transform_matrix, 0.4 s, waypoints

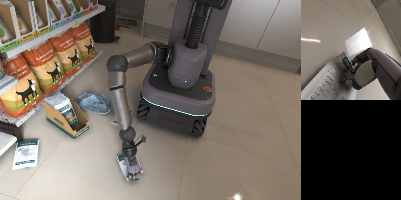R 550 -90 -1, 0 0 -100, 79 61 0, 1, tips 13 23 90, 17 36 89, 5 37 56, -8 34 50. Camera 1085 -10 829, -80 -11 -59, -24 96 16
matrix: -0.612 0.791 0.002 0.550 0.791 0.612 -0.002 -0.090 -0.002 0.000 -1.000 -0.001; gripper: 0.001; thumb: 0.013 0.023 0.090; index: 0.017 0.036 0.089; middle: 0.005 0.037 0.056; ring: -0.008 0.034 0.050

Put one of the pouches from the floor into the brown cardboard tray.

matrix: -0.612 0.791 0.003 0.550 0.791 0.612 0.001 -0.090 -0.001 0.003 -1.000 0.002; gripper: 0.000; thumb: 0.015 0.026 0.089; index: 0.018 0.033 0.086; middle: 0.005 0.038 0.053; ring: -0.008 0.034 0.048
